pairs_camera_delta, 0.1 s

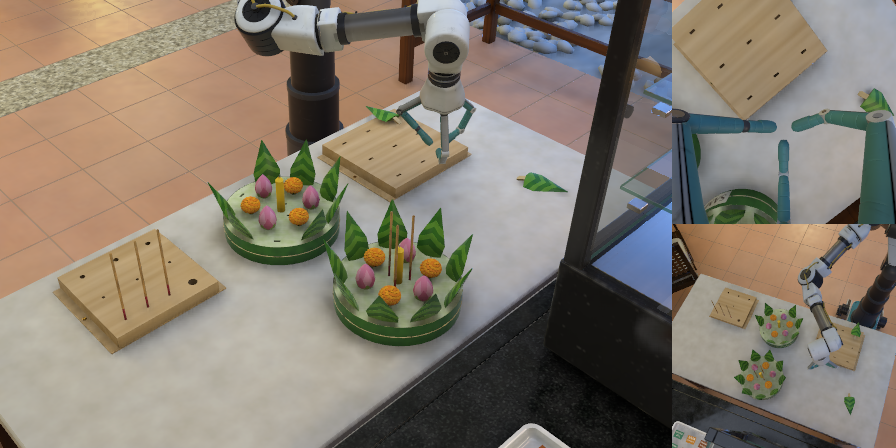R 206 -141 1707, 3 63 77, 89 33 -31, 23, tips 0 -18 167, 16 9 168, -16 9 167. Base. Camera 1056, -1 -78 -62

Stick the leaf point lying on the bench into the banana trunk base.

position x=+64 y=+2 z=+36 rotation rx=-4.9 ry=+0.5 rz=+1.8 grip=+1 thumb thumb_x=+0 thumb_y=+0 thumb_z=+0 index index_x=+0 index_y=+0 index_z=+0 middle middle_x=+0 middle_y=+0 middle_z=+0 | base forward=+0 left=+0 turn_left=+0.0
